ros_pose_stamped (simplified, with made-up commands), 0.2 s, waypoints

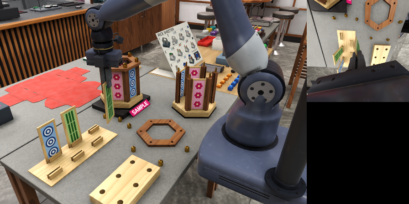R 536 102 263, 0 0 -100, -95 -32 0, 3. Base. Camera -20 666 628, 47 -73 -49, -84 -54 -1
pose: {position: {x: 0.5363, y: 0.1020, z: 0.2631}, orientation: {x: 0.813, y: -0.582, z: -0.001, w: 0.000}}
gripper: {position: 0.0034}
base: {forward: 0.0000, left: 0.0000, turn_left: 0.000}

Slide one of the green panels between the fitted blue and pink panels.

pose: {position: {x: 0.5199, y: 0.0542, z: 0.2784}, orientation: {x: 0.840, y: -0.542, z: -0.001, w: 0.001}}
gripper: {position: 0.0000}
